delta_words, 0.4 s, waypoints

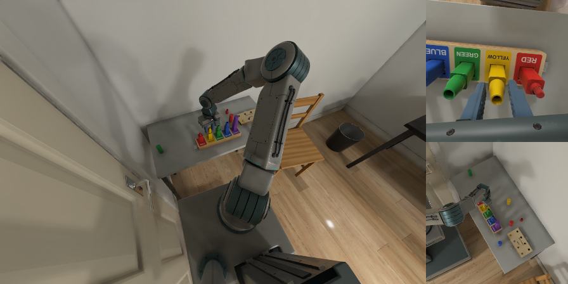R -21 664 544, 0 100 0, -84 0 -55, 31. Base. Head -19 55. Camera 775, 0 82 57, 100 0 0

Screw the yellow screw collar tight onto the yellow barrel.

R right 0 tipaway 0 close 14 B500500500
